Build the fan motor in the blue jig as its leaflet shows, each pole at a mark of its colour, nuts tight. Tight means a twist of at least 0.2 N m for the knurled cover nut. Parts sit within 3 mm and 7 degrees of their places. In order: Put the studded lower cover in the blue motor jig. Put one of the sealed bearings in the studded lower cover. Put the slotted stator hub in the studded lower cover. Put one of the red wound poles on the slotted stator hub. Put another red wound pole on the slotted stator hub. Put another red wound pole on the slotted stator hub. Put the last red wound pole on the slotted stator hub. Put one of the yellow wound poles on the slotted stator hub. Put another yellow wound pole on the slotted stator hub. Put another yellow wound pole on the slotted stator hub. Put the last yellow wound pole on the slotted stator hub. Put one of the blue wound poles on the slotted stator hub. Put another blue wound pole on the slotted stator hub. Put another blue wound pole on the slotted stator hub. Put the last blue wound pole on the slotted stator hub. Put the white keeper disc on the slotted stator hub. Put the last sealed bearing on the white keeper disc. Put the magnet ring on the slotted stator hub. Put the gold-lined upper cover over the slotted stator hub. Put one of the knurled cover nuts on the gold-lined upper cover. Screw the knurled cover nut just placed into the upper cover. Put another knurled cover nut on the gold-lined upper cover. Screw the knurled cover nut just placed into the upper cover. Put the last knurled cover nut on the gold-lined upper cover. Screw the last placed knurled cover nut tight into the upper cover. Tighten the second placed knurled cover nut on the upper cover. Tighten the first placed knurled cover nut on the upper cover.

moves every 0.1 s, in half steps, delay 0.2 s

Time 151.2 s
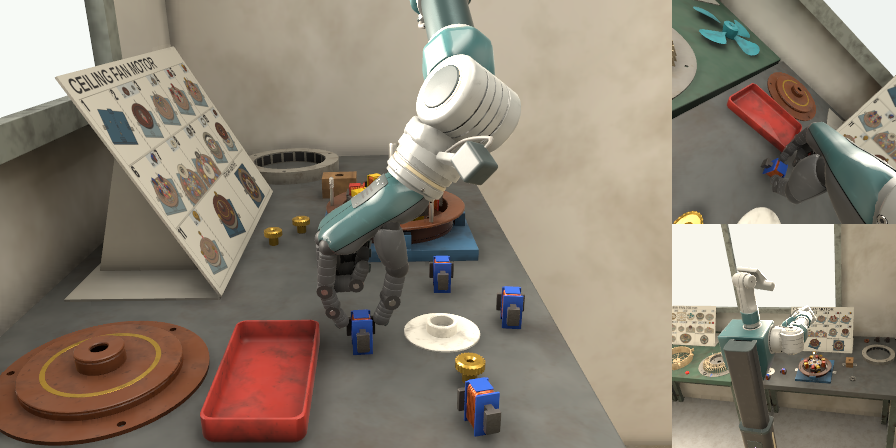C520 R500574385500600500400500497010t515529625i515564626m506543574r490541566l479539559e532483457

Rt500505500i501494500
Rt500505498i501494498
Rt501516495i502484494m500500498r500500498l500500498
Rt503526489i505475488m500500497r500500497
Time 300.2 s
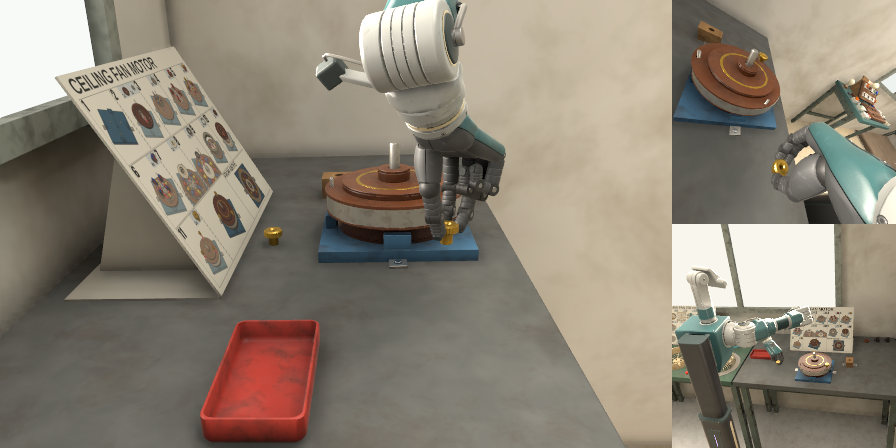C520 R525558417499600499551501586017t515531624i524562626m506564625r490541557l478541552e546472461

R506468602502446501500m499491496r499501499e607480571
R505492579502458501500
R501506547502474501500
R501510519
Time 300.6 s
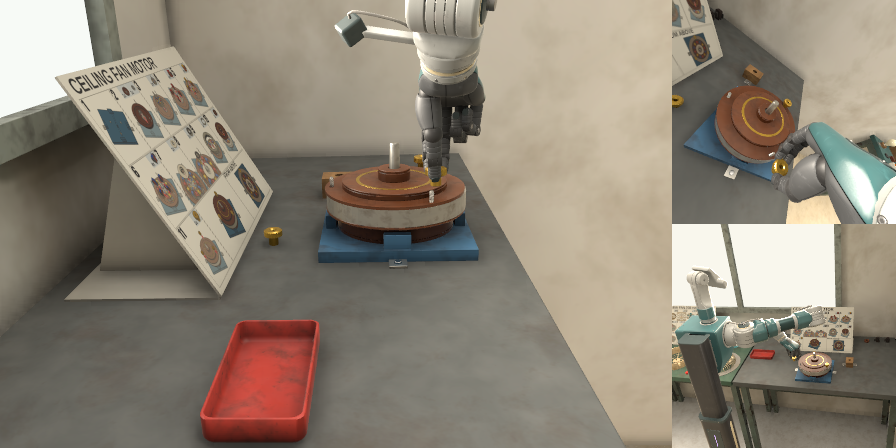C520 R526550440500600499512501599017t515531624i524562626m506563625r490542556l478542551e567466476

R499508502502498501500
hold
R502502497502500501500
hold
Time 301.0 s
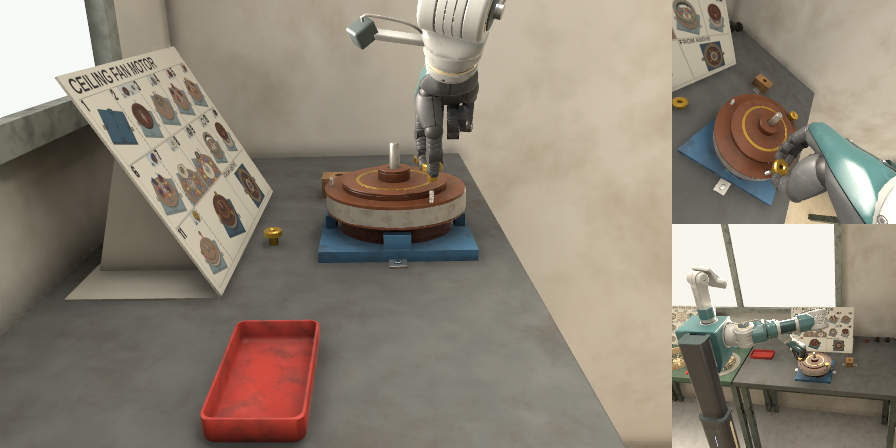C520 R526552445500600500504500600017t515531624i524562626m505563625r490542556l478542551e569467477

hold
hold
R501502498
R502506497
R504508498
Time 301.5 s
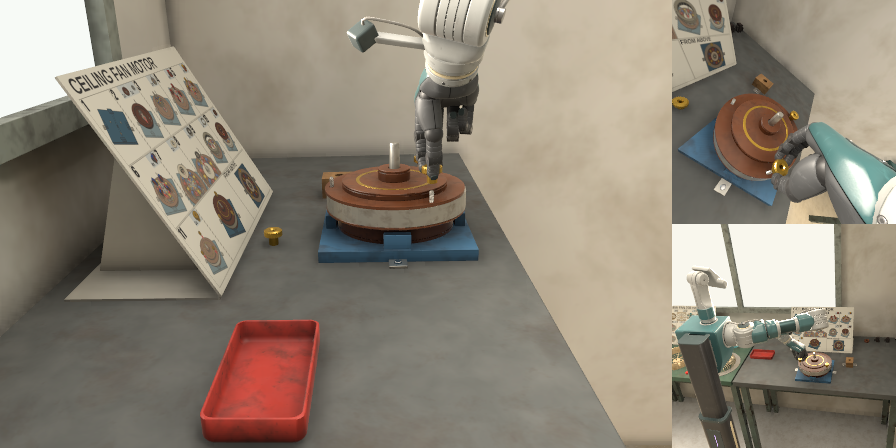C520 R526552445500600500504500600017t515531624i524562626m505563625r490542556l478542551e569467477

R504510498
R501512498
R501512498
R501510498
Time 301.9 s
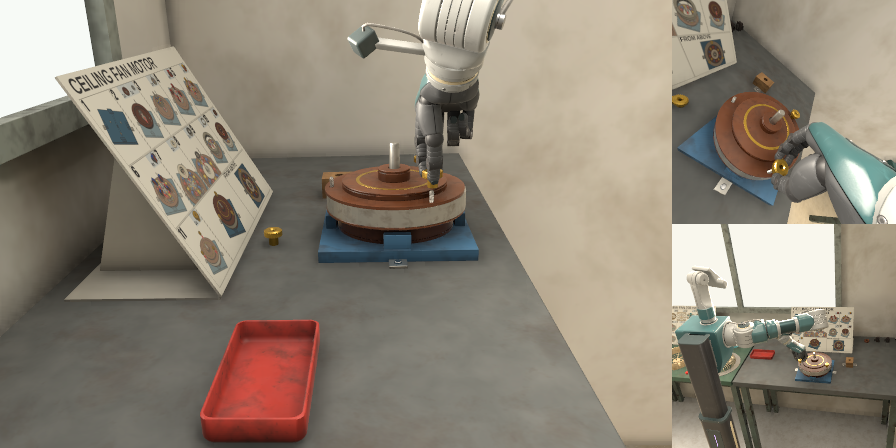C520 R526554445500600500504500600017t515531624i524562626m505563625r490542556l478542551e568468476

R501510498
R502508497
R502506497
hold
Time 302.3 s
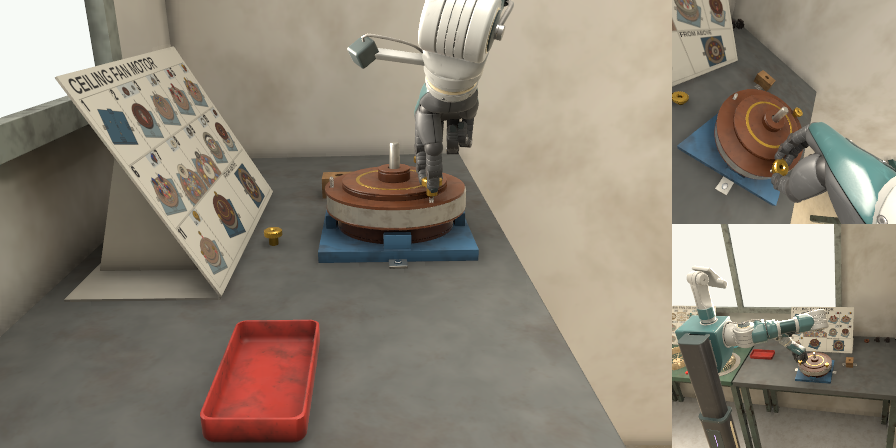C520 R526557445500600500505500600017t515531624i524562626m505563625r490542556l478542551e567469476

R503500499
Rm501492497l500500499
hold
Rt501513496i499493498m500494498
Rt500505499i500498499m499498499l500500501
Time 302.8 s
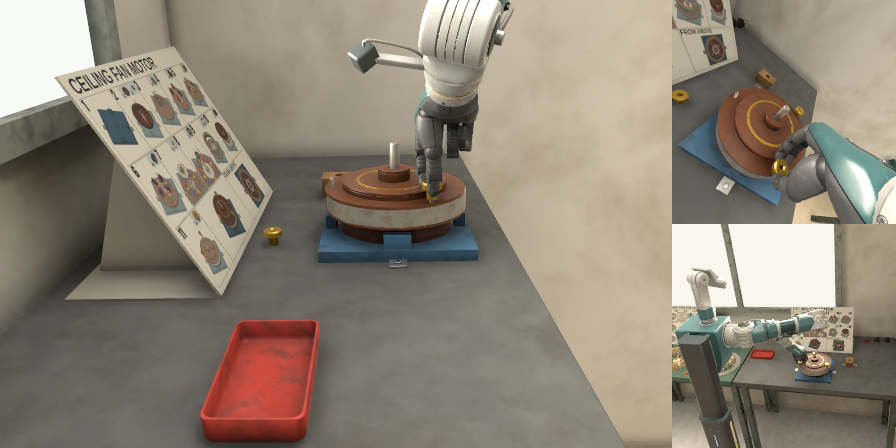C520 R526558445500600500504500600018t515529625i524562625m506563625r490542556l478542551e567469476

Rt500499500i500501500m499500500
Rt500499500i500502500m499501500
R502500497t500499500i500502500m500502500
R502498492t500498500i500502500m500503500
R502496489t500495500i500506500m500506500r500499501l501500501
R501496491t500490500i500512500m500511500r500499502l500500503
Rt500491500i499513500m501510500r500498506l501498505
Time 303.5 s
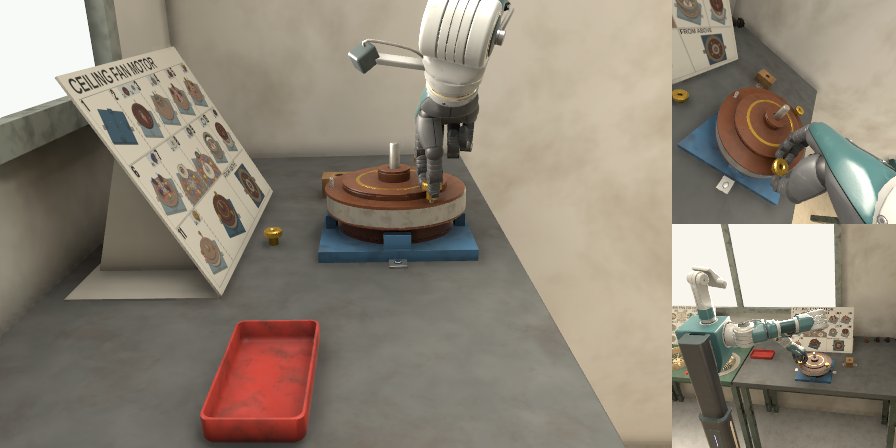C520 R526558444500600500505500600024t515527625i524565626m505566625r490542556l478542552e567469476

Ri499508500m501506500r500499504l500499503
Ri500502500l501498504
R502500497i500499500r500500502l501499503
R502500489l501499503
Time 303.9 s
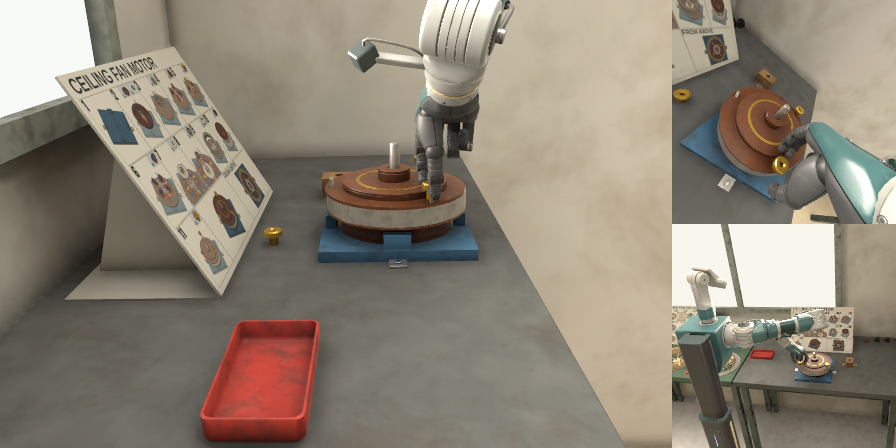C520 R526558443500600500504500600044t515518625i523578626m506577625r490541561l478540556e566469475

R505498480i500499500r500500502
R522498478r500500502
R540498479r500500502
R540500475m500499500r500500502
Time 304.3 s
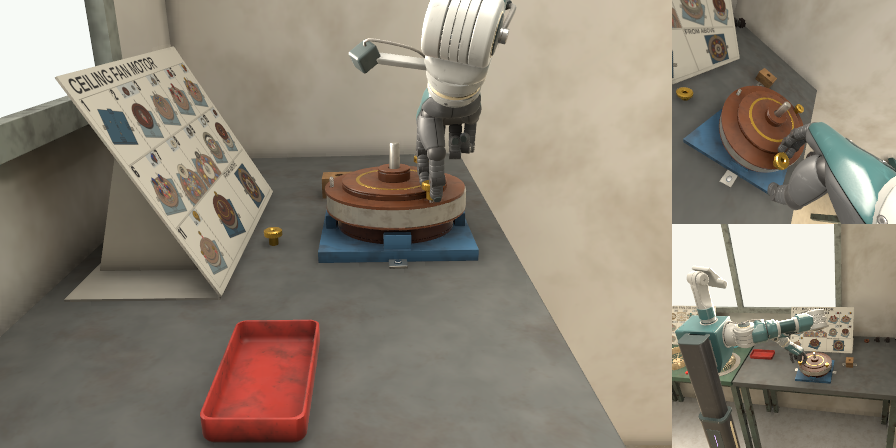C520 R527558441500600500504500600045t515517625i524578626m506577625r490540563l478539559e565470475

R524500466498500499500i499493499r500500502
R495500465i499493499
R472500472e467498481
R451500488e471492483
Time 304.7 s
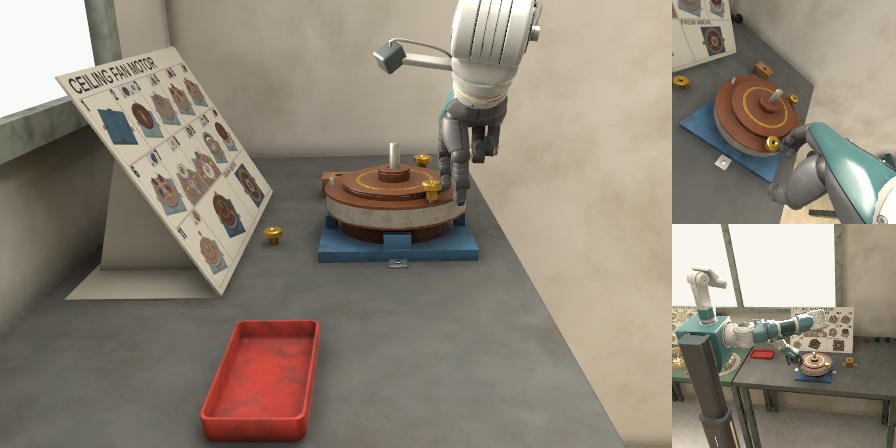C520 R532558435500600500505500600044t515517625i523576625m506576625r490540566l479539559e562471473

R440500500
R445500515i502504501
R453502526i502505501
R480506535m502510503
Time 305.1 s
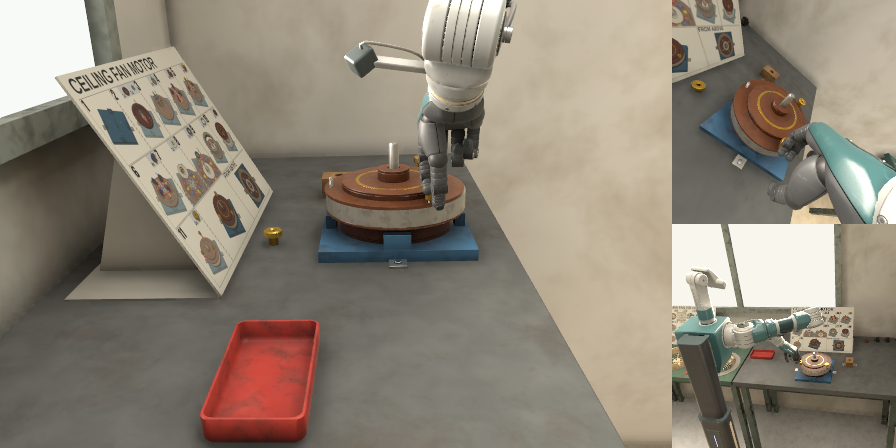C520 R523557434500600500505500600038t515517625i523573625m505568623r490540566l479539559e557470470

R511504534i500502500m502512503
R538502522m501511503
R551498508m500508501
R559498497
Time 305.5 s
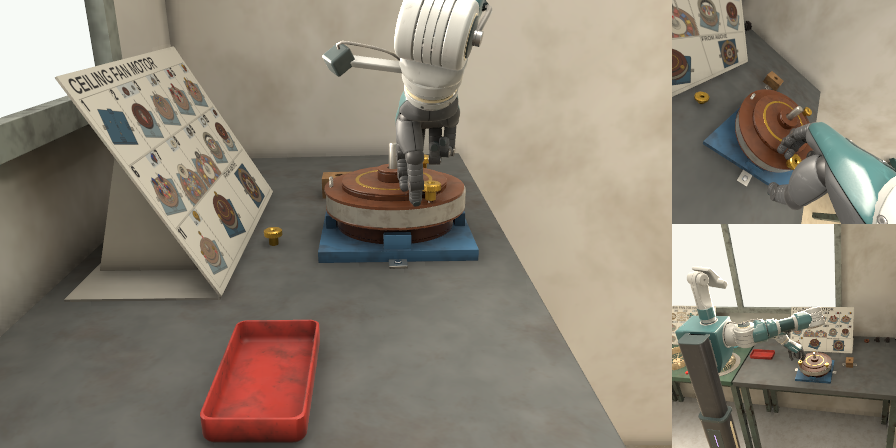C520 R520558439500600500504500600044t515517625i524576625m508577625r490540566l479539559e559469472

R554498490m499498499
R541502477m499495499
R522500466i499494500
R494500466m499496500
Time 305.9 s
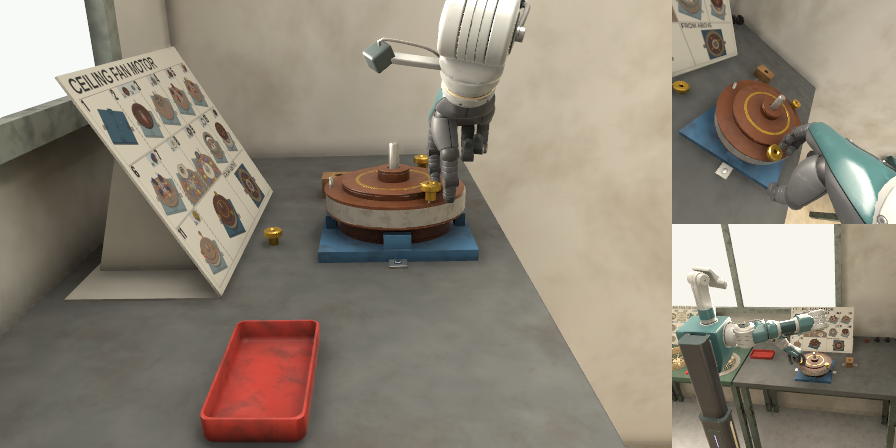C520 R532558439500600500504500600047t515517625i524578625m507580626r490540566l479539559e565471475

R473500475m500498500e467496481
R455500490
R440500500i502502500
R445502515
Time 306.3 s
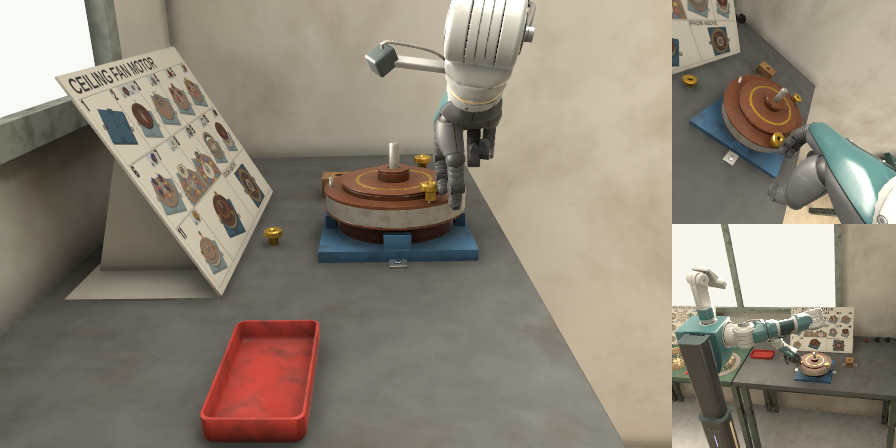C520 R528558433500600500505500600041t515517625i522570625m506576625r490540566l479539559e558470471

R453502526i502506500m501505501
R482504536i500501500m502510503
R512504535m501511503
R538502522m501510502
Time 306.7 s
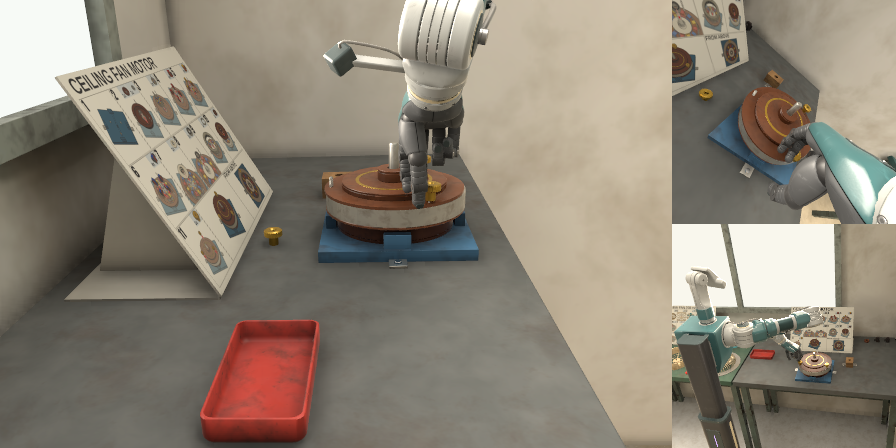C520 R519558437500600500505500600042t515517625i524577625m506571624r490540566l479539559e558470470

R552500507m500507501
R558500496
R554498490m499498500
R542500478m499495500
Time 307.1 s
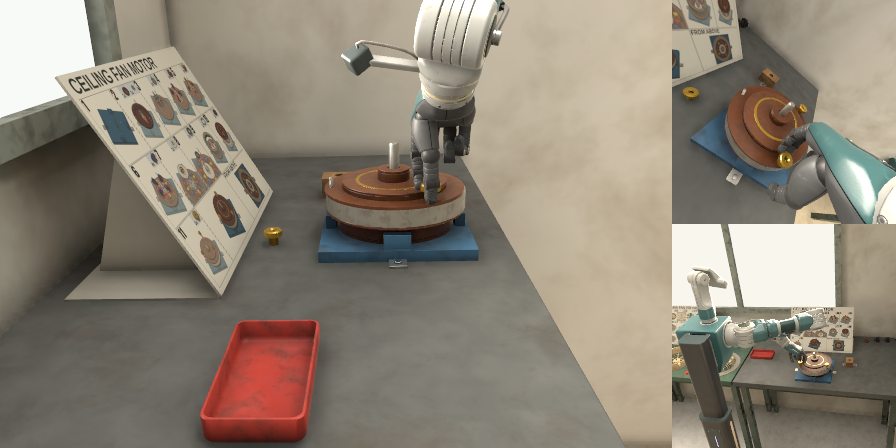C520 R527558440500600500504500600049t515517625i525580626m507582626r490540566l479539559e564470474

R523500467i498493499m499495499
R496500467i499495500
R473500475i499497500e469498482
R453500489i500501500e471492483
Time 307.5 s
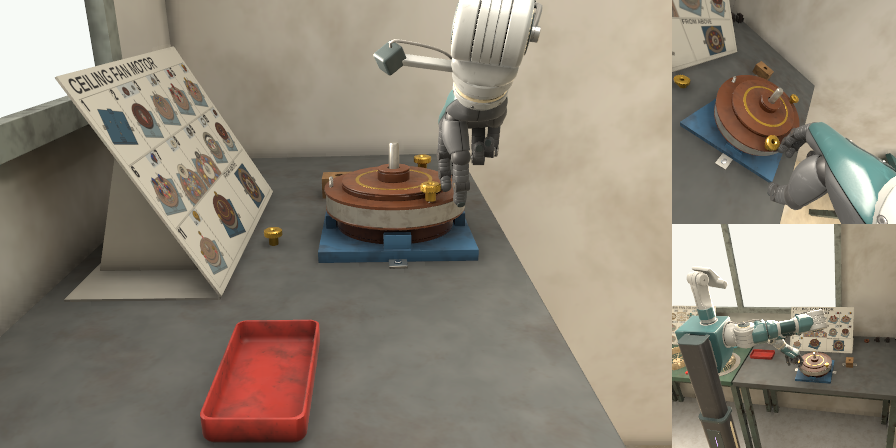C520 R532558435500600500504500600044t515517625i523575625m506577625r490540566l479539559e562471473

R440500500i502502500e475494483
R445500515i502507501e491494495
R455502527i502506501e503494502
R484506537i500502500m502509503
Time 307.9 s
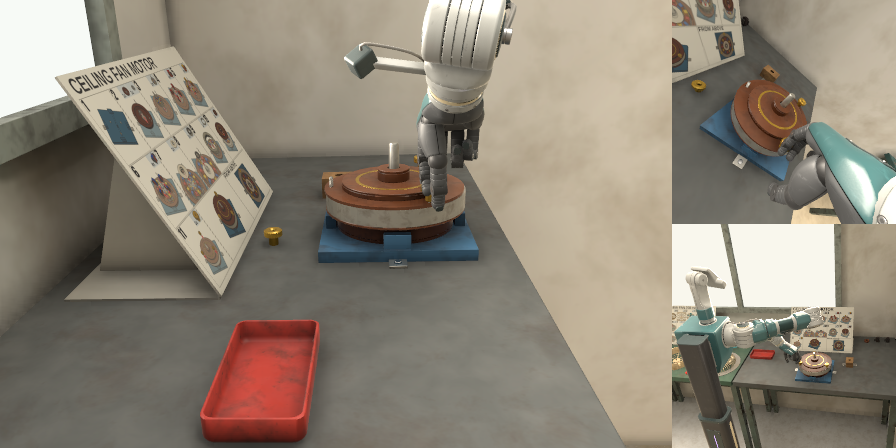C520 R522557433500600500505500600040t515517625i524575625m505569623r490540566l479539559e556470470

R512504535m502511503
R538502522i500499500m501510503
R552498507m500507501
R558498496
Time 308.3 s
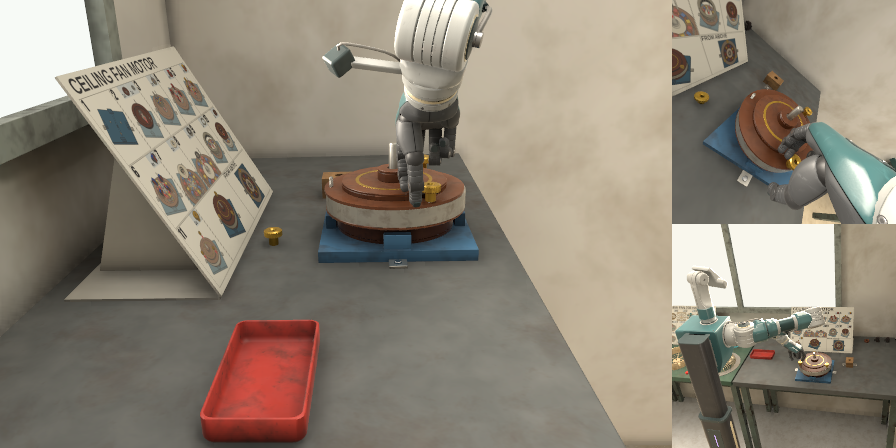C520 R521558440500600500504500600046t515517625i524577625m508580626r490540566l479539559e561469473

R554498490m499498500
R542502478m499496500
R522500466i498493499m499495499
R494500466
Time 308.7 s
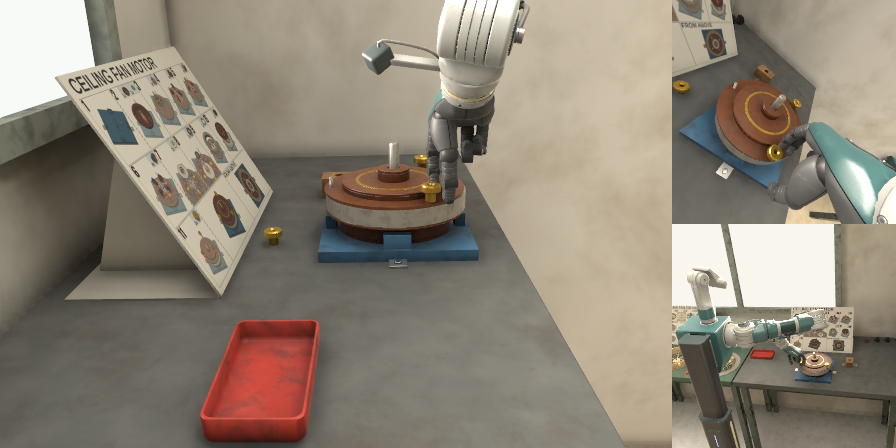C520 R532558439500600500504500600047t515517625i524578626m507580626r490540566l479539559e565471475

R473500475i499497499
R456500488i501500500
R442500501
R445500515i502506502
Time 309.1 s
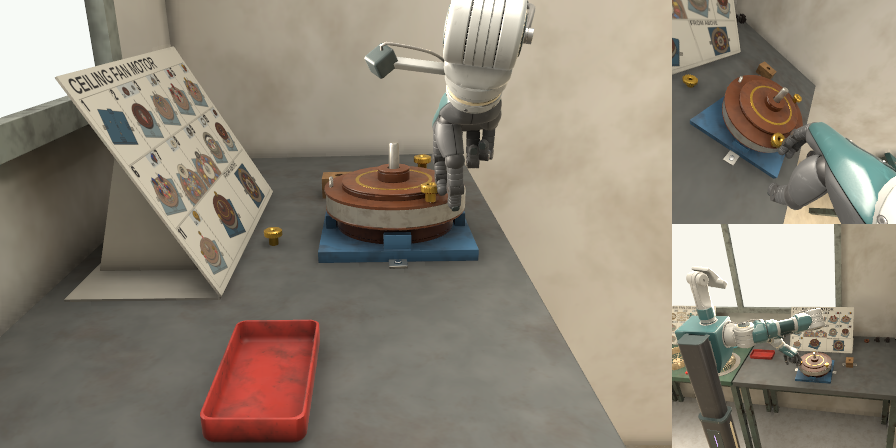C520 R529558433500600500505500600042t515517625i522572624m506577625r490540566l479539559e560471472

R454502529i501505501e500488500
R474506541i500502500m502509503
R499504546m502511504
R533500535i500499500m501507502
